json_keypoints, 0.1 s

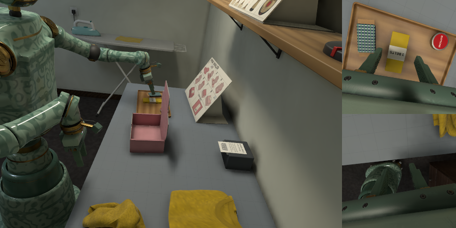R 324 -288 112, 14 0 -99, 0 -100 0, 44. L 599 380 88, 37 2 -93, 4 -100 0, 72. Base. Camera 510 -960 695, 14 86 -49, 99 -10 11
{"right": {"points": [307.2, -287.5, 230.7, 324.5, -255.5, 111.9, 324.5, -319.7, 112.0]}, "left": {"points": [553.8, 377.4, 199.6, 600.8, 334.0, 88.2, 596.8, 425.8, 88.6]}, "base": [0.0, 0.0, 0.000]}

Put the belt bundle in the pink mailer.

{"right": {"points": [307.3, -287.4, 230.6, 324.5, -255.4, 111.8, 324.6, -319.6, 111.9]}, "left": {"points": [555.5, 379.1, 173.1, 602.4, 335.6, 61.7, 598.4, 427.3, 62.1]}, "base": [-0.1, 0.2, 0.000]}
